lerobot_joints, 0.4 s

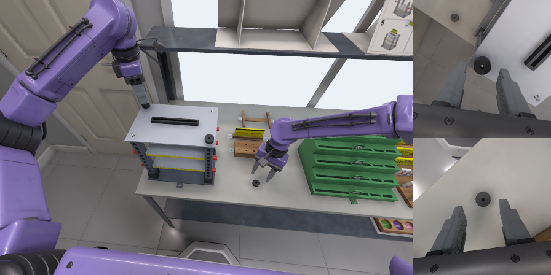R joints 131 26 26 110 -25 -56 79, 422 -172 79, -21 11 -97, 48 88 0, 47. L joints 98 46 107 84 -26 -149 -144, 543 260 322, 0 0 -100, -91 -42 0, 43. Torso joints 744. Base. Head 6 52. Camera 125 7 653, 62 6 -78, 10 -99 0
{"right_j1.pos": 131.2, "right_j2.pos": 25.8, "right_j3.pos": 25.6, "right_j4.pos": 110.5, "right_j5.pos": -25.0, "right_j6.pos": -56.0, "right_j7.pos": 79.1, "right_grip.pos": 50, "left_j1.pos": 97.6, "left_j2.pos": 46.1, "left_j3.pos": 107.3, "left_j4.pos": 84.4, "left_j5.pos": -25.6, "left_j6.pos": -148.9, "left_j7.pos": -144.3, "left_grip.pos": 46, "t1.pos": 743.7, "forward.pos": 0.0, "left.pos": 0.0, "turn_left.pos": 0.0, "pan.pos": 5.7, "tilt.pos": 51.6}

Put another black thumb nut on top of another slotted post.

{"right_j1.pos": 124.9, "right_j2.pos": 24.1, "right_j3.pos": 24.9, "right_j4.pos": 108.3, "right_j5.pos": -27.7, "right_j6.pos": -50.6, "right_j7.pos": 77.2, "right_grip.pos": 50, "left_j1.pos": 97.6, "left_j2.pos": 46.0, "left_j3.pos": 107.2, "left_j4.pos": 84.3, "left_j5.pos": -25.6, "left_j6.pos": -148.9, "left_j7.pos": -144.3, "left_grip.pos": 46, "t1.pos": 743.6, "forward.pos": 0.1, "left.pos": 0.0, "turn_left.pos": 0.0, "pan.pos": 5.7, "tilt.pos": 51.5}
